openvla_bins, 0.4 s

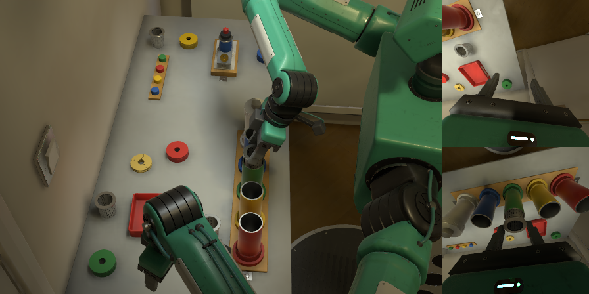R 76 7 1189, -35 59 73, -7 76 -65, 49. L -105 222 959, -16 58 80, -48 67 -57, 71. Camera 1085, 1 -65 -76

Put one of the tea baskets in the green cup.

128 139 140 127 128 128 108 128 128 128 128 128 128 163
